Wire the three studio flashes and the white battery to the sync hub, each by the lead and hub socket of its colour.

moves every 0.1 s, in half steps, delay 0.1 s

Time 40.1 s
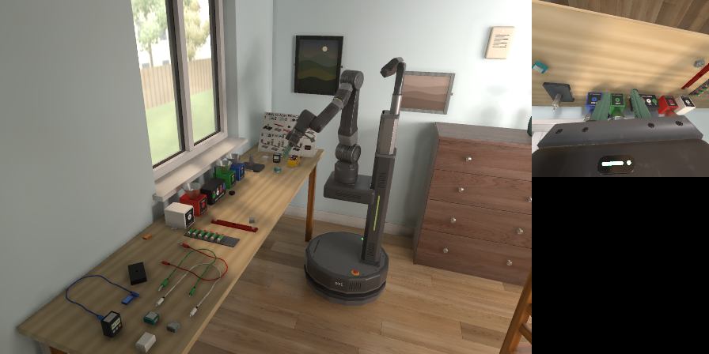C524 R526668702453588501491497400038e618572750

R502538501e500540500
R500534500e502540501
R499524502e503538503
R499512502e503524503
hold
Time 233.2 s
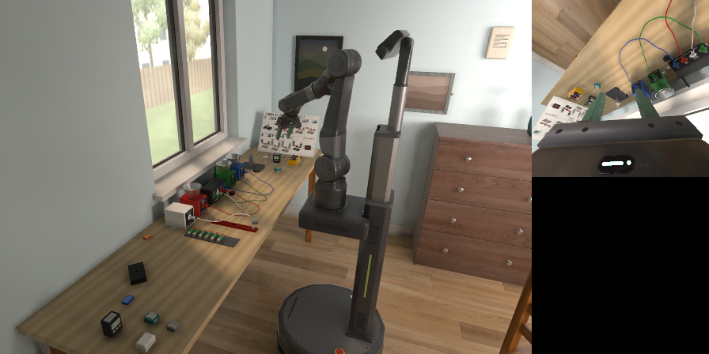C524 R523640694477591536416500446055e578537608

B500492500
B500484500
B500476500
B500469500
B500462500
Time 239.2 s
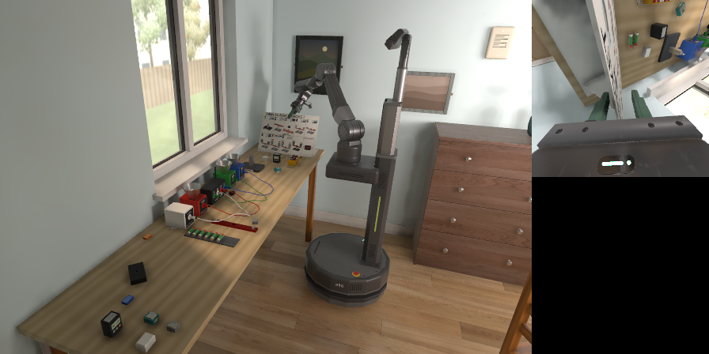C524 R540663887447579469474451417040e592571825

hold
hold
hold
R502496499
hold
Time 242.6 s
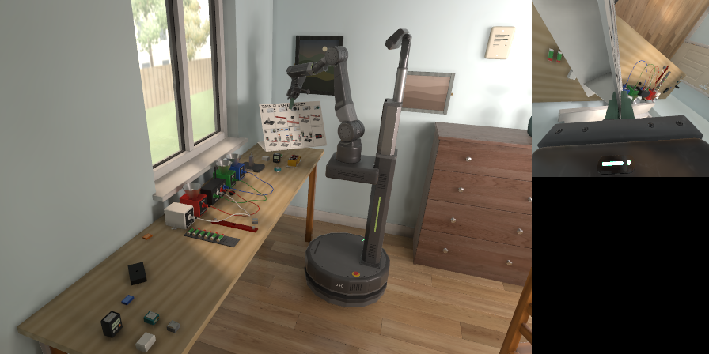C524 R537629816477580444529451418003e600543779

R470496390500466500500
R470498390498466499500
R470498392498468499500
R469496394500470500500
R467496393500472500500
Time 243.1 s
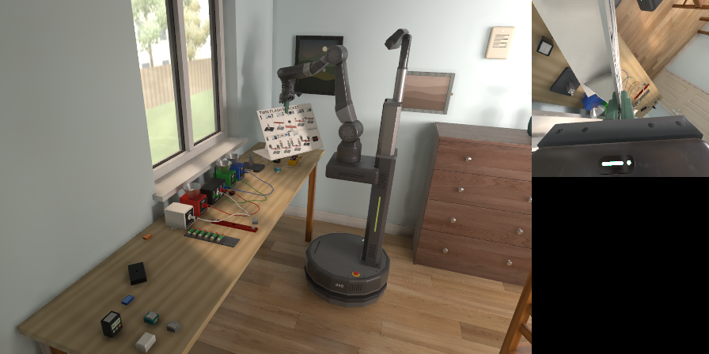C524 R529629786496579439553451431003e598542769

R465498393498474501500
R465498395498474501500
R465498395498476499500
R462498396498480499500
R461498396498482499500
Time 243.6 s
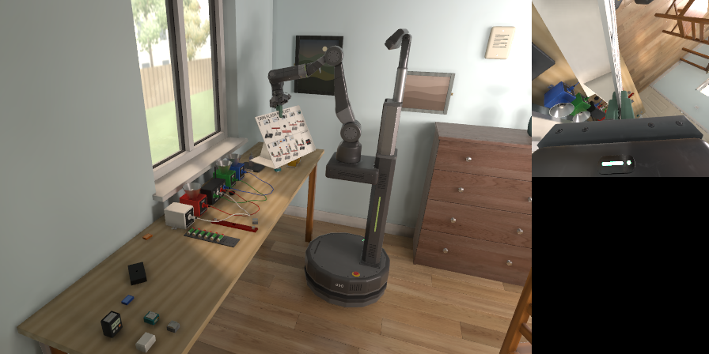C524 R520629757511580441569451447003e592542761

R461498396498484499500
R461500396500486500500
R460498398500488500500
R458498399498488499500
R458500399498488499500
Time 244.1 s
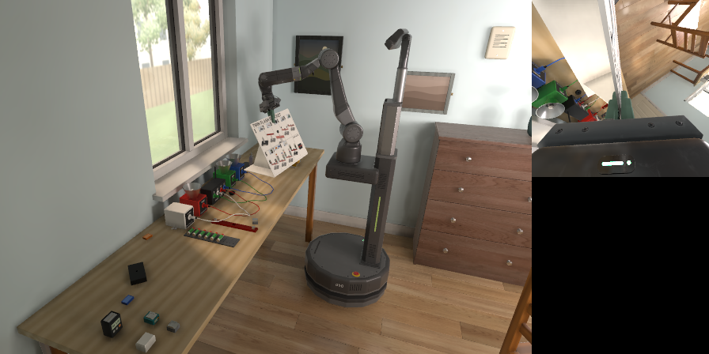C524 R509630729520580443576451458003e583546752

R458502403498490499500
R463504409498490499500
R468516427498492501500
R474532445499494502500
R480548467500496500500
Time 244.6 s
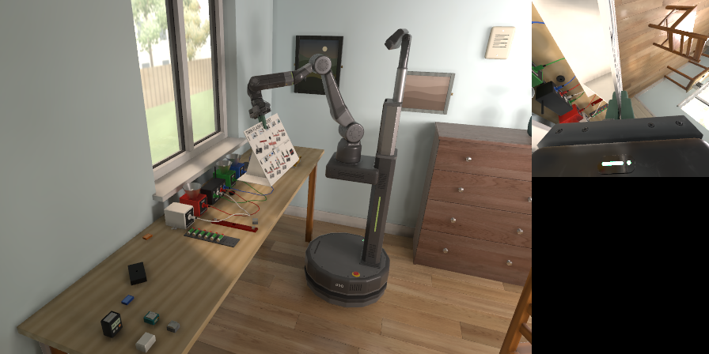C524 R498632703526579445580451466003e571552742

R485558486
R492562498
R495560503
R496556505
R496548505
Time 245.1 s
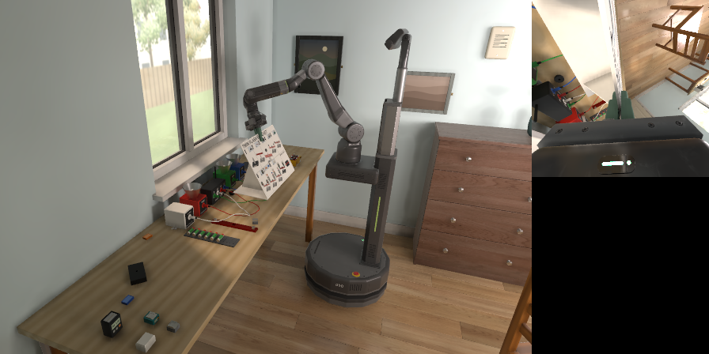C524 R494648699526580445581451468003e562558738

R499532504
R501518504
R501508502
hold
hold
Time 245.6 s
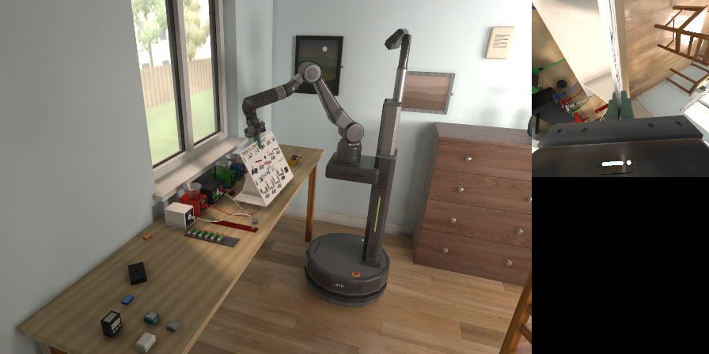C524 R493657699526580445581451468003e558562738

R503496503
R503496503499500498500
hold
R502498501
R504502501
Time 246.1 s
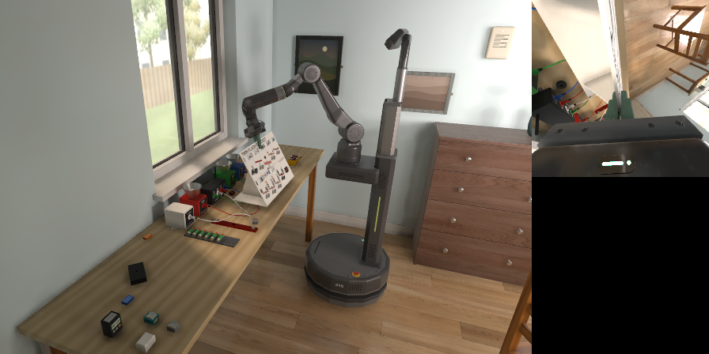C524 R493657699527579445580450468003e558562738

R504506501
R503506503
R501506502
R504506501
R504508501
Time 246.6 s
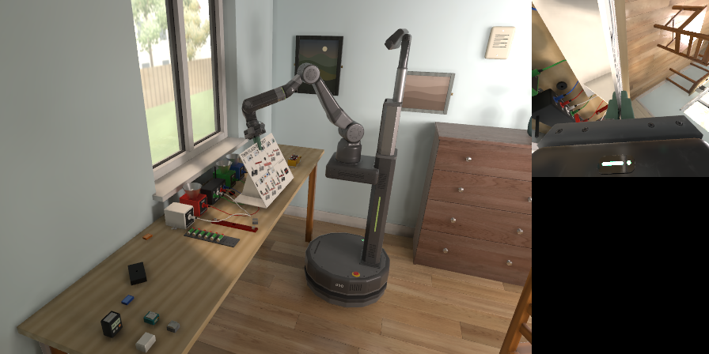C524 R493659699527579445581450468003e557563738

R504508501
R503506503
R503506503
R504506501501500498500
R502502501
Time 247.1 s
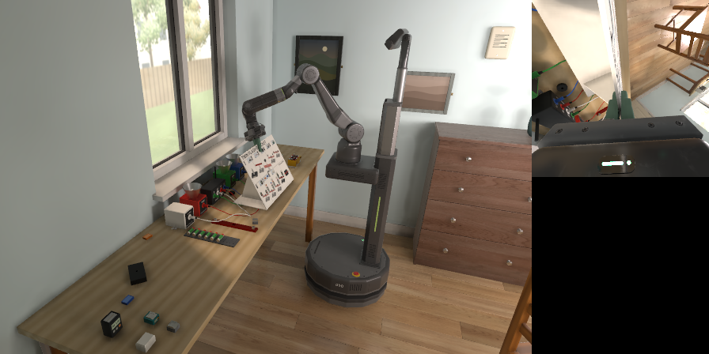C524 R493662699527579445581450468003e556564737

hold
hold
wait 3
R505500504
R505500505
hold
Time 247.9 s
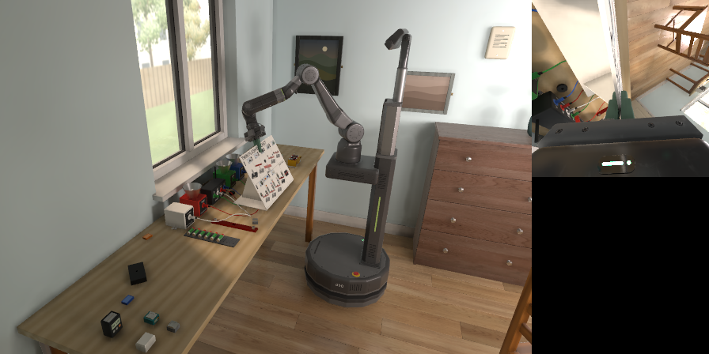C524 R493662699527579445581450468003e555564737

hold
hold
R504500501502500501537
hold
hold
hold
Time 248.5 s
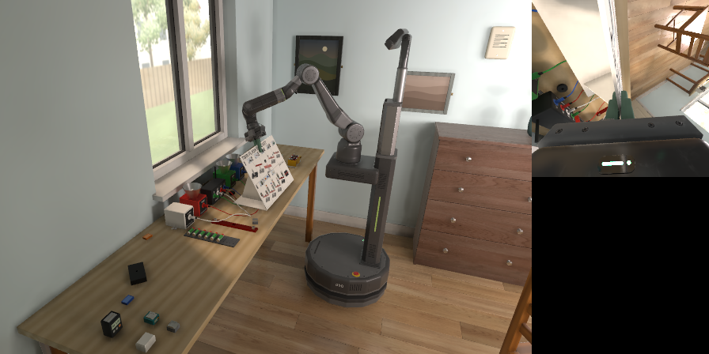C524 R493662700527579445581451468003e556564737

hold
hold
hold
hold
R499492504
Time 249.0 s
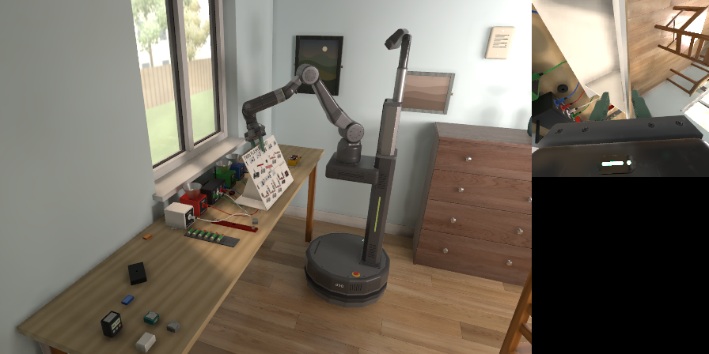C524 R493662700527579445581450468040e556564737

R494480507
R485464508500500500503
R476446512
R472430517499502502505
R478416525501504502500
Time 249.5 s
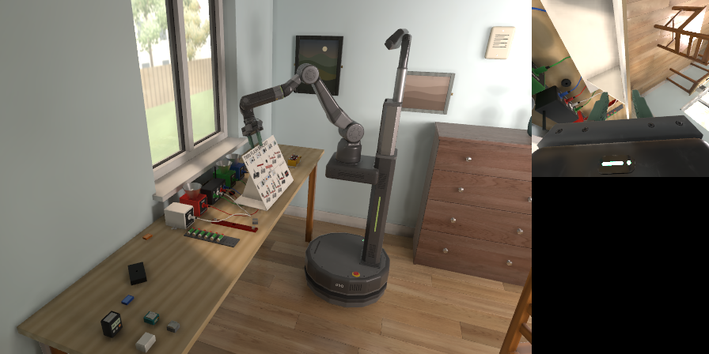C524 R488654702527580446581451467045e556563738

R508422531506512508505
R552450535511522513500
R587474537514528516504
R599484538516530519500
R598486538516530519504
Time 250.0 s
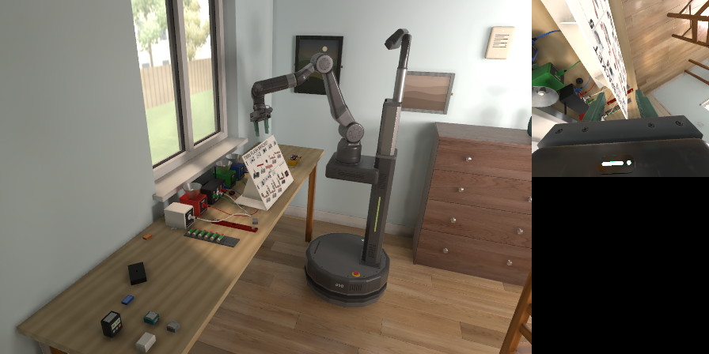C524 R499640710509586449578462450054e574550743

R597486539516530517500
R599486540516530517505
R599486540516530517500
R598486538516530517504
R594488536514528516500
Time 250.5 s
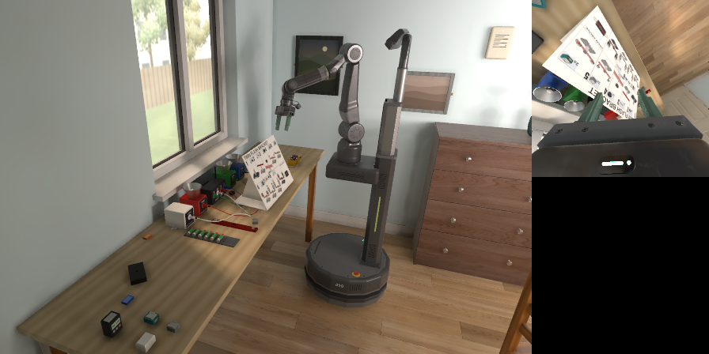C524 R524636721481591464564484425067e613538750

R586488534513526514500
R571490530511522511500
R552492523510516509503
R533496515507510506500
R518498509503506503500
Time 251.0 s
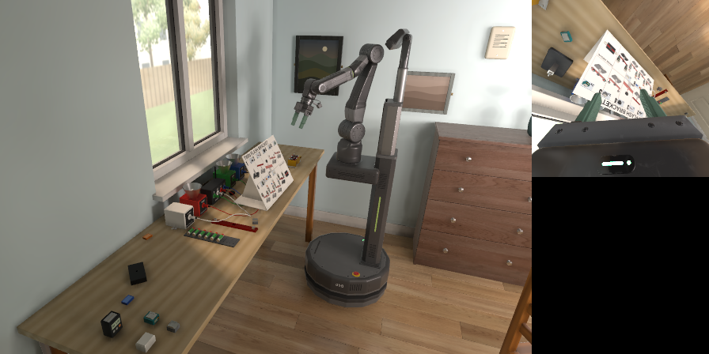C524 R544634729464591479549499413070e643539763

hold
R502500501
hold
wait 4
R496500499
hold
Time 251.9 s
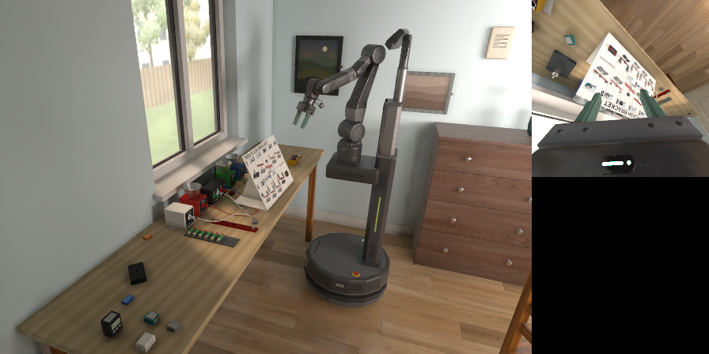C524 R545634730463591480548500412070e646540766

hold
hold
R499500502
hold
hold
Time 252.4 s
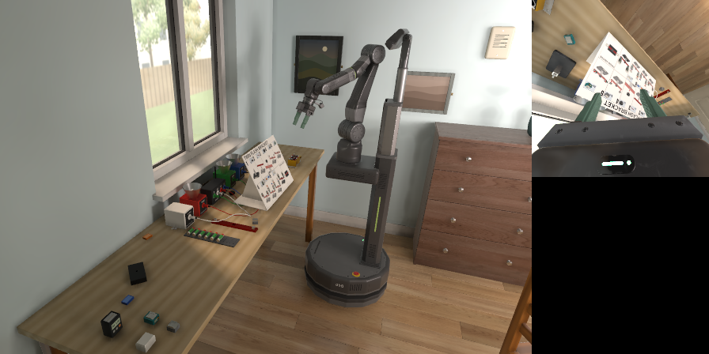C524 R545634730463591480548500412070e646540765

hold
hold
hold
hold
hold
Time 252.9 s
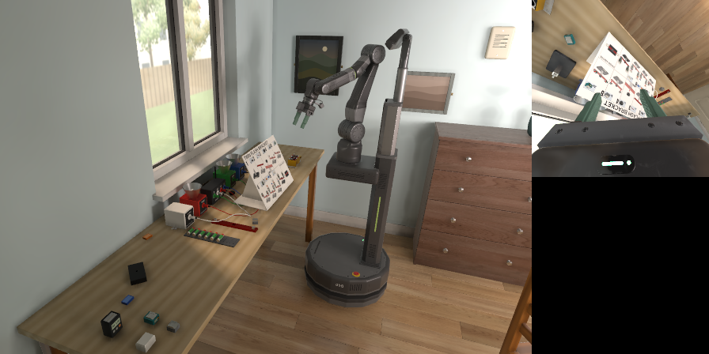C524 R545634730463591480548500412070e646540765

done
